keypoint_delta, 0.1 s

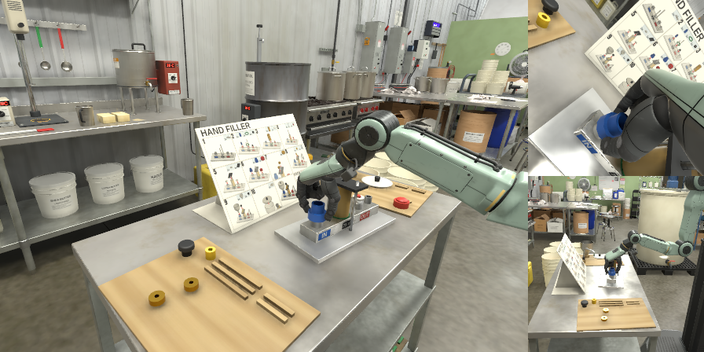R 145 351 680, 11 98 14, -78 0 63, 24, tips 20 25 149, 20 84 150, 8 52 81, -13 49 73. Base. Camera 437, 1 36 93, 100 -3 0

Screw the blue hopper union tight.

R500499500488501509511501491t502528493i504474492m500500497r500501497 B500500500
